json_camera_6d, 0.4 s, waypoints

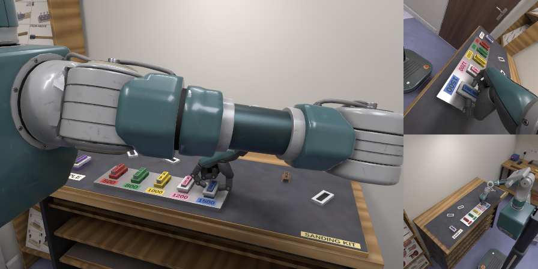R 27 147 799, -2 93 36, -94 -14 30, 19, tips 17 23 107, 17 69 108, 7 44 64, -10 42 58, -22 42 52. Base. Camera 456, 1 -93 -36
{"arm": {"position": [0.027, 0.147, 0.799], "rotation": [-0.327, 0.335, -0.884, -0.945, -0.137, 0.297], "gripper": 0.019, "thumb": [0.017, 0.023, 0.107], "index": [0.017, 0.069, 0.108], "middle": [0.007, 0.044, 0.064], "ring": [-0.010, 0.042, 0.058], "little": [-0.022, 0.042, 0.052]}, "base": [0.000, 0.000, 0.000]}

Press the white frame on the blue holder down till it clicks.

{"arm": {"position": [0.028, 0.139, 0.796], "rotation": [-0.314, 0.341, -0.886, -0.949, -0.123, 0.289], "gripper": 0.020, "thumb": [0.016, 0.023, 0.107], "index": [0.017, 0.071, 0.108], "middle": [0.007, 0.044, 0.070], "ring": [-0.010, 0.040, 0.061], "little": [-0.021, 0.039, 0.055]}, "base": [0.000, 0.000, 0.000]}
